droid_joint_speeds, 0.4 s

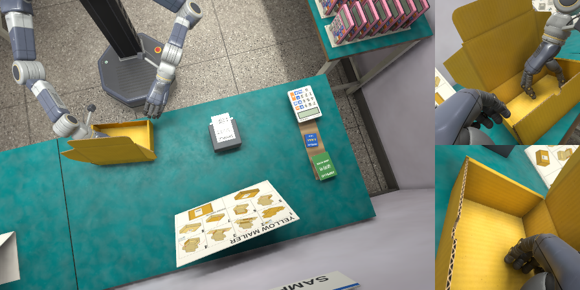R joints 8 68 -53 41 67 -62 -33, 678 -35 797, 1 0 -100, 62 79 1, 71, tips 15 3 124, 21 89 125, 4 88 125, -13 90 122, -28 91 108. L joints 51 56 -60 90 73 -63 -4, 574 160 890, 10 -38 -92, -86 44 -27, 71, tips 15 -4 124, 21 -89 125, 4 -89 125, -13 -90 122, -27 -91 108. Torso joints 467. Base. Camera 1005 339 1937, -19 4 -98, 25 97 0

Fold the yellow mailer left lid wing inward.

[0.00, 0.00, 0.00, 0.00, 0.00, 0.00, 0.00, 0.28, 0.000, 0.004, 0.002, 0.000, 0.000, 0.000, 0.000, 0.004, 0.003, 0.000, 0.000, 0.000, 0.000, 0.000, 0.000, -0.13, 0.10, 0.22, -0.40, 0.14, -0.02, 0.40, 0.26, 0.000, 0.000, 0.000, 0.000, 0.000, 0.000, 0.000, 0.000, 0.000, 0.000, 0.000, 0.000, 0.000, 0.000, 0.000, 0.000, 0.000, 0.000, 0.000]
